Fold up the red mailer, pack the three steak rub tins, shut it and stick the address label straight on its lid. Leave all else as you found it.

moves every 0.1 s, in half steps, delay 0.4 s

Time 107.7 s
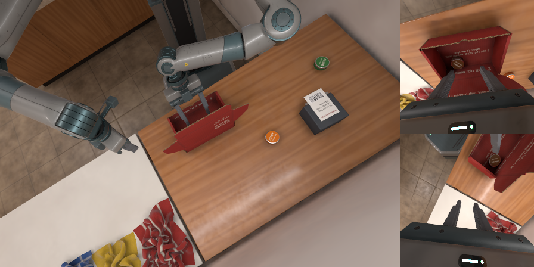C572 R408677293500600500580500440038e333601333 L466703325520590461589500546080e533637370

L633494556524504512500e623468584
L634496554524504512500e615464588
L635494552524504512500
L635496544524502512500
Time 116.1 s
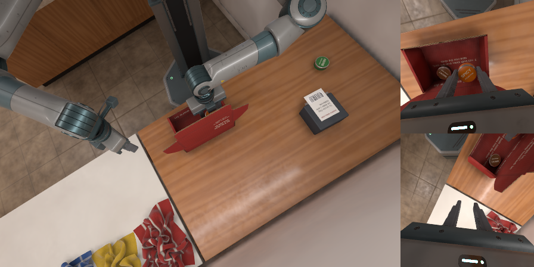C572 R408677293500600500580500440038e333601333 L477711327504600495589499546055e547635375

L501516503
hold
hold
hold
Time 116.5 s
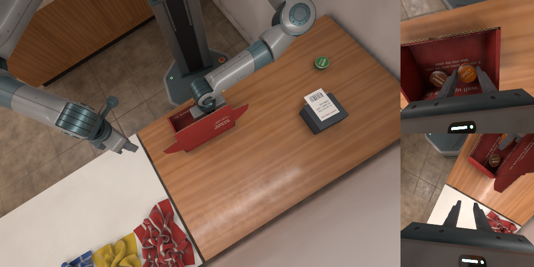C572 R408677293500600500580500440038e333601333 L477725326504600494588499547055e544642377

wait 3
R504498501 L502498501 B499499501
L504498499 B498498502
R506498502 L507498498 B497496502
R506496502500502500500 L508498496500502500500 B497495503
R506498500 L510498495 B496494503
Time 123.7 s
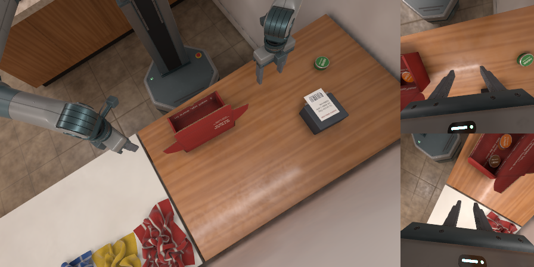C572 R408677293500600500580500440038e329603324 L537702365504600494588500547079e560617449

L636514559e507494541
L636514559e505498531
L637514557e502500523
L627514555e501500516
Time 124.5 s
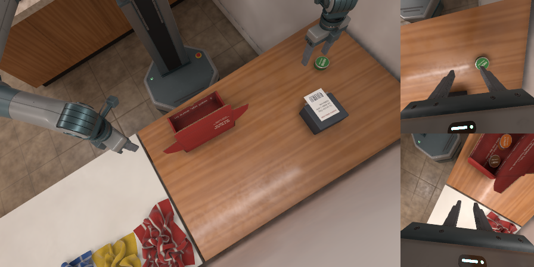C572 R409677293500600500580500440038e329603324 L582707384503600494588500547079e565613468

L497498501
hold
L497520501
L498554499
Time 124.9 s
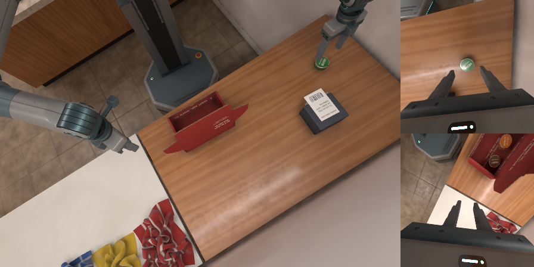C572 R409677293500600500580500440038e329603324 L594708389503600494588500547079e565613470

L496578498
R497498501 L497584496
L498576499
L498566499
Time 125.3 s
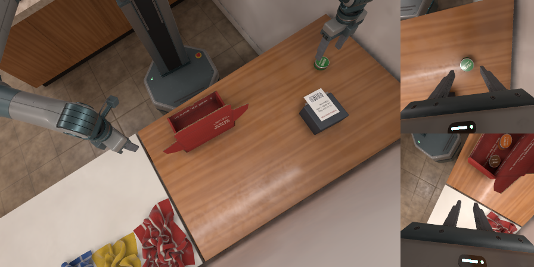C572 R409677293500600500580500440038e329603324 L594709389504600494588499547079e565613469

L497548501
hold
hold
hold
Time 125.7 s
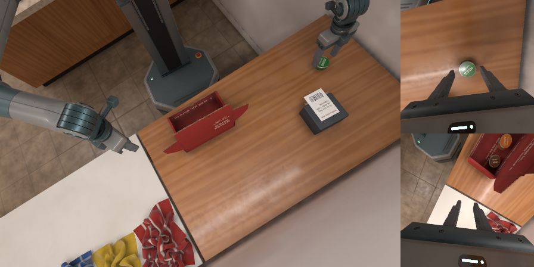C572 R409677293500600500580500440038e329603324 L594722388503600494588500547079e563620465

hold
hold
hold
hold
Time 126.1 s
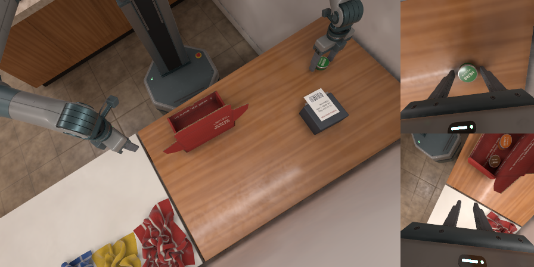C572 R409677293500600500580500440038e329603324 L594728388504600494588500547079e562623463

L497496501
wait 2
L497496501500500500495
hold
L497498501500500500495
hold
L497498501500500500495
hold
L497496501500500500495
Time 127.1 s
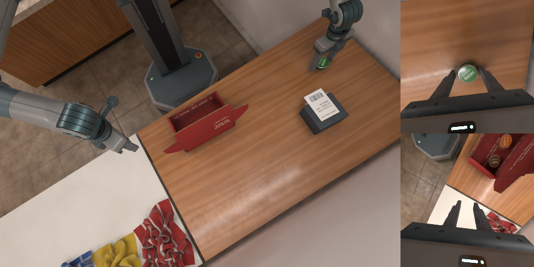C572 R409677293500600500580500440038e329603324 L594728388504600494588499547074e562623463

hold
L497496501498500499495
hold
L497498501500500500495
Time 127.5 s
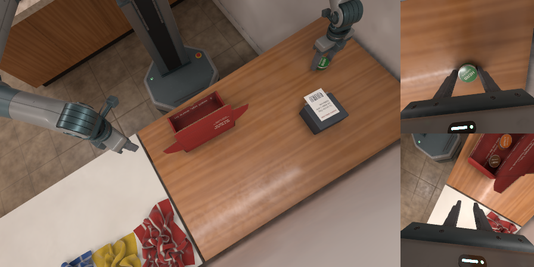C572 R409677293500600500580500440038e329603324 L594728388504600494588500547064e562623463

hold
L497486501500500500495
L497446501500500500504
L496402500e516450523
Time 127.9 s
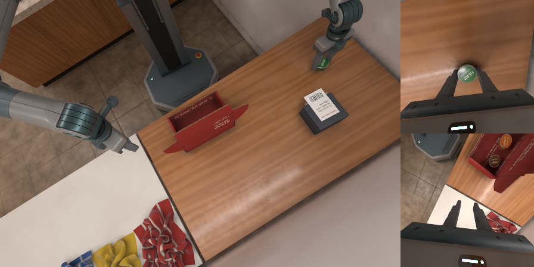C572 R409677293500600500580500440038e329603324 L594728388504600494588500547056e562623464

L483380494e518440524
L459386488
L426416474
L401444462
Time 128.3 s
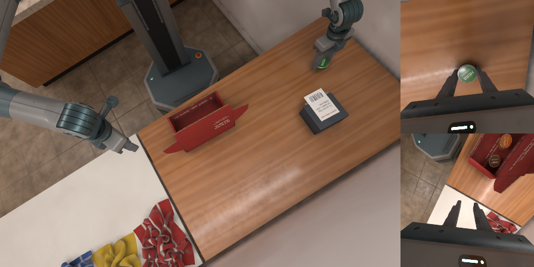C572 R409677293500600500580500440038e329603324 L593726388504600494588500547055e562622464

L377466451
L366478446
L362482446e492506447
L362484446
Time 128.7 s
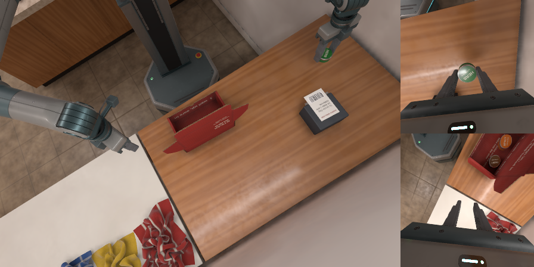C572 R408677293500600500580500440038e329602324 L589709386504600494588499547055e565613469

L360484445
L360488445
L360492445
L360494445e472518414
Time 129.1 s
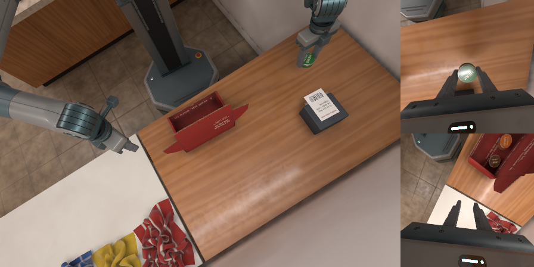C572 R409677293500600500580500440038e329603324 L568704378504600494588499547055e565614464

L360496445e467518410
L360496445e462520407
L360496445e455524404
L360496445e449524401
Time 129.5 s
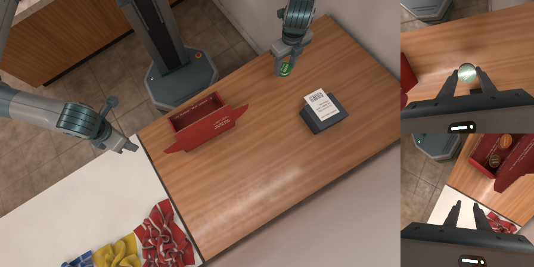C572 R408677293500600500580500440038e329603324 L546703368504600494588499547055e562616454

L363496444e442522398
L363498444e436522397
L363498444e429522398
L360498445e423522400
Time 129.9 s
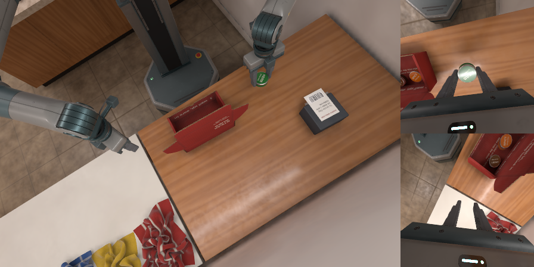C572 R408677293500600500580500440038e329602324 L523702359504600494588499547055e556619439

L362498446e416520401
L362498446e412518406
L364498445e406518409
L368502447e401518414
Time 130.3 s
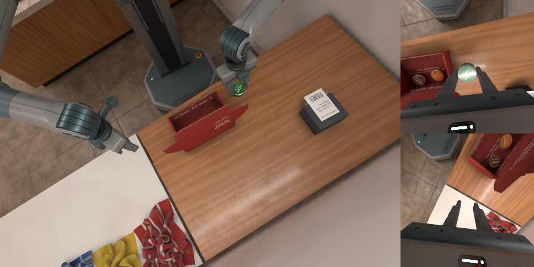C572 R408677293500600500580500440038e329602324 L501702350504600494588499547055e547622423

L385516453e406522427
L409536459e417526446
L442562468497500501500
L469582477
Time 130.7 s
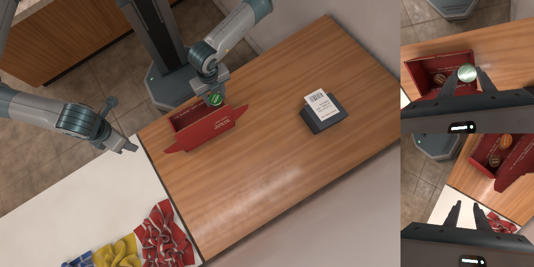C572 R408677293500600500580500440038e329602324 L479702341504600494588499547055e533625407

L492596485
L502596490
L504582495
L504560497
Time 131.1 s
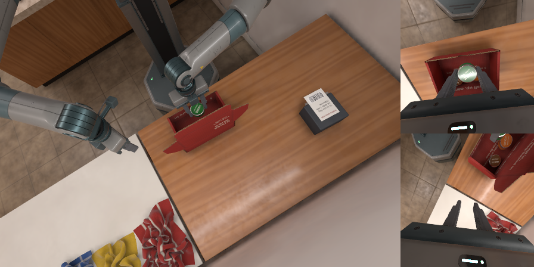C572 R408677293500600500580500440038e329603324 L462707333504600495588499547055e519629397

L502534501
hold
hold
hold
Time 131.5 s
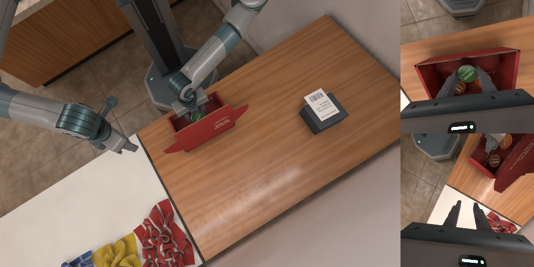C572 R408677293500600500580500440038e329602324 L461723330503600494588500547055e513637398

R510496502500504500507 L501500503500500500524
R517494501500506500500
R526492501500508500500
R528490502500510500500 L501490503
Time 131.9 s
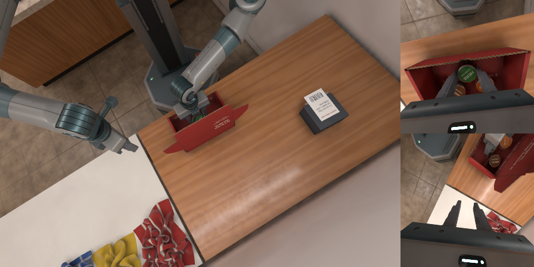C572 R408677293500600500580500440038e329602324 L461727330504600493588500547055e512640398

R528490502500510500500 L497450505e511472492
R526490501500510500500 L498406508e524450487
R526492501500510500500 L499374511500504500500
R529492500500510500500 L506370516502508501500
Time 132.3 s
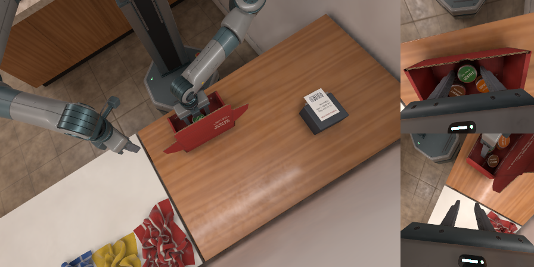C572 R410676293500600500579500438045e331602324 L461728330504600494588500547079e512640398

R529492500499512502500 L519384520502518501500
R529490500499510502500 L531404523503526499500
R528492502499510502500 L545422526503536499500
R526492501500510500500 L551436528504544500500
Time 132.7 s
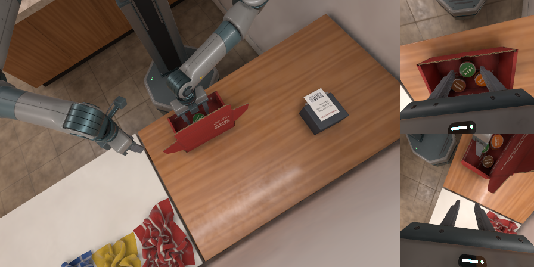C572 R414675292500600501575500434045e335602323 L461717331504600493588500547079e515634397

R526492501500510500500 L556444531504548500500e555452528
R526490501500510500500 L558446532504550502500
R526490501500510500500 L561448531504550502500
R528492502500510500500 L561448531504550502500
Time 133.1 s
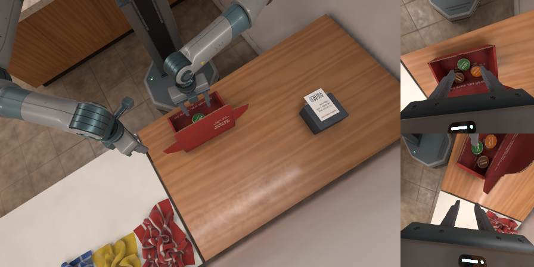C572 R419674292499600501571501429045e340602322 L465699334503600493594500535079e523625398

R528492502500510500500 L561448531503550499500
R527492499500510500500 L559448530503550499500
R526492501500510500500 L557450525503550499500
R526492501500510500500 L555452515504550500500
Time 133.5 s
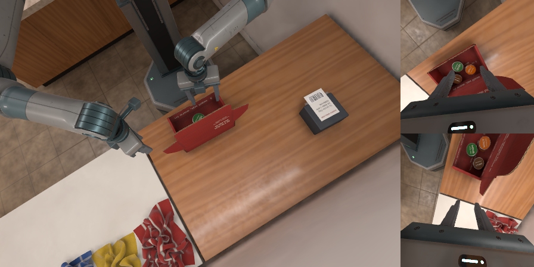C572 R423673292499600501567501425045e344601322 L474691338501600495600500508079e532617403

R524492500500510500500 L552458502504552500500
R525492498500510500500 L550462488503550499500
R525492498500510500500 L546468473502550501500
R525492498502512501500 L545472461502550501500
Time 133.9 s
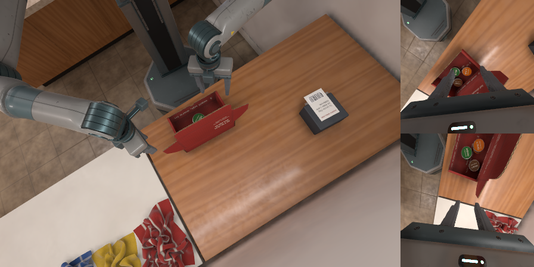C572 R428672291499600501562501422045e348601321 L484682343500600496598499480079e540611409

R526490501500512500500 L544476454502550501500
R526490501500510500500 L541478451503552499500e479476470
R524492500500510500500 L541478451503552499500
R524492500500510500500 L539476450503552499500
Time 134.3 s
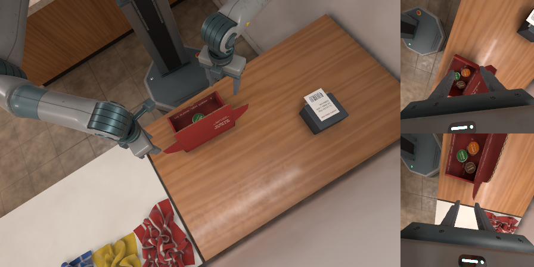C572 R432671291499600502558502418045e353601321 L492676341499600498588500453079e543606412

R524492500500510500500 L541476451502550501500
R524492500500510500500 L537478453500548500500
R517494501 L529484467500534500500
R510496502
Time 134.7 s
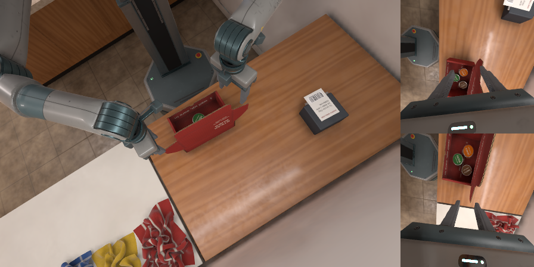C572 R436670291499600502553502415045e357600321 L498673335498600500573502432079e541602408

hold
hold
hold
hold
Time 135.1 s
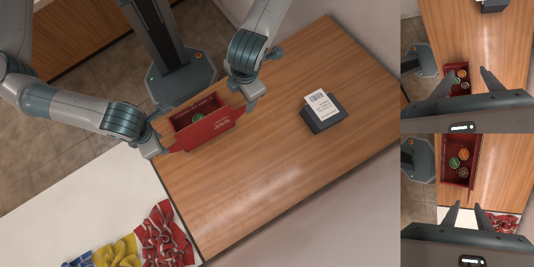C572 R440669290499600503548503412045e362600322 L506670325498600502550503413079e537600404

hold
hold
R496496503
L501498503
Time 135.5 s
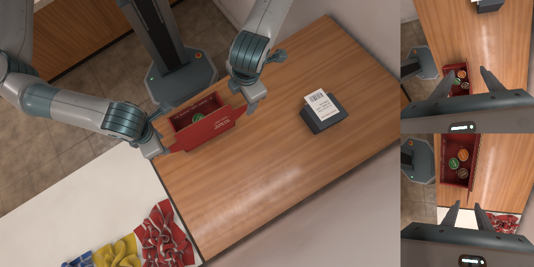C572 R441669290499600503547503412045e362600322 L506669325498600502547503412079e537600404

hold
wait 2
R502532505499500502479 L495532502500500500460
R506566507 L490566502501500498460
R509598509 L488596503501500498460
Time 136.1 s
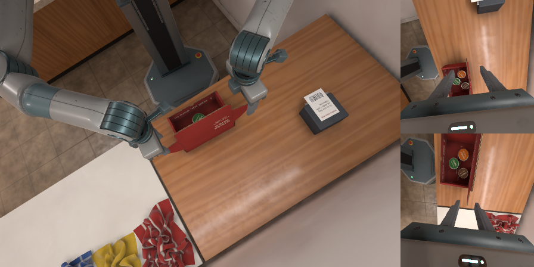C572 R440669290499600503547503412045e362600322 L507669325498600502547503412079e537600404

R508600506 L490598502e480552491
R506572505500500500500 L493572501e484538492
R502538505 L495538502e489520495
R500510504 L496510503e492510494
